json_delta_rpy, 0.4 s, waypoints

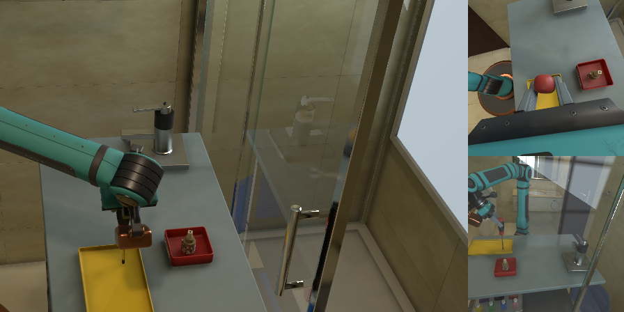R 540 -22 1029, -15 59 -79, 97 24 0, 33. Base. Camera 644 -1308 2104, 7 81 -58, 99 -2 11

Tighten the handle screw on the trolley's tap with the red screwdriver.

{"arm": {"position": {"x": 0.6, "y": 0.0, "z": -2.3}, "rotation": {"roll": -9.5, "pitch": -2.3, "yaw": 0.2}, "grip": 0.28}, "base": {"forward": -0.2, "left": -0.1, "turn_left": 0.0}}
